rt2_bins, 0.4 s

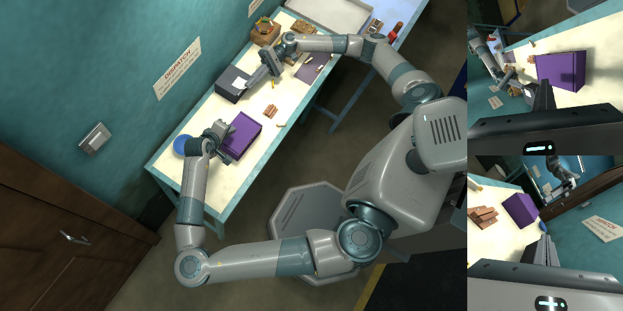R 637 -174 945, 16 98 -11, 62 -2 79, 0. L 577 45 981, -3 -71 -71, 3 71 -71, 0. Base. Camera 312 482 2083, 17 -30 -94, -84 -54 2

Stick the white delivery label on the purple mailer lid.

0 118 145 157 128 122 126 255 128 128 128 128 128 128 255 128 128 128
